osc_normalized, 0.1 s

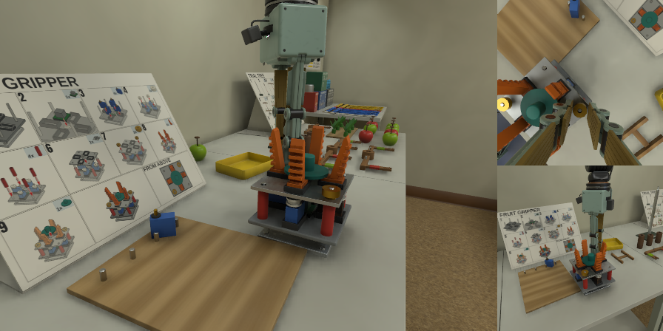R 700 -426 132, -2 7 -100, 26 -96 -7, 30. Base. Camera 758 120 278, 3 -95 -31, -100 -3 2

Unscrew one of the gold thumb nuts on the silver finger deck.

[0.000, -0.001, -0.003, -0.006, 0.017, -0.258, 0.66, 0.000, 0.000, 0.000]
